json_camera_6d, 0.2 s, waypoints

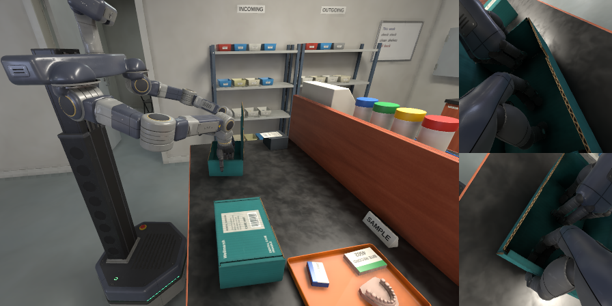R -34 72 950, -1 99 11, 4 -11 99, 11, tips 15 34 122, 23 59 123, 6 60 122, -10 41 61, -21 40 55. L -28 24 1095, 2 90 43, -8 -43 90, 27, tips 15 -27 123, 23 -70 125, 6 -70 125, -10 -41 62, -21 -40 56. Base. Camera 1337, -2 -90 -44
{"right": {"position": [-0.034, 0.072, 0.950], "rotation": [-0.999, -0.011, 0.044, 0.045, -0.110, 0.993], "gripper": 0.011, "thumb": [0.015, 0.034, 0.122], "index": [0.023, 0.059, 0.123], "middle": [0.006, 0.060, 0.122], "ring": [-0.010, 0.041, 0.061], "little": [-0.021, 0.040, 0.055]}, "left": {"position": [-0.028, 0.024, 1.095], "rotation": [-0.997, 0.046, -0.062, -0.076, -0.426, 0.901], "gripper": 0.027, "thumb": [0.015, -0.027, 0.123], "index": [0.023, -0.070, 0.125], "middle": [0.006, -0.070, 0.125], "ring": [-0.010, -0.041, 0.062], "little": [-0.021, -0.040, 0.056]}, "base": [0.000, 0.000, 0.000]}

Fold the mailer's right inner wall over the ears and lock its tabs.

{"right": {"position": [-0.034, 0.069, 0.947], "rotation": [-0.999, -0.011, 0.045, 0.046, -0.106, 0.993], "gripper": 0.000, "thumb": [0.018, 0.062, 0.111], "index": [0.021, 0.047, 0.120], "middle": [0.006, 0.051, 0.120], "ring": [-0.010, 0.042, 0.058], "little": [-0.021, 0.041, 0.052]}, "left": {"position": [-0.030, 0.036, 1.103], "rotation": [-0.997, 0.043, -0.059, -0.071, -0.439, 0.896], "gripper": 0.032, "thumb": [0.015, -0.024, 0.124], "index": [0.023, -0.070, 0.125], "middle": [0.006, -0.070, 0.125], "ring": [-0.010, -0.040, 0.064], "little": [-0.021, -0.039, 0.058]}, "base": [0.000, 0.000, 0.000]}
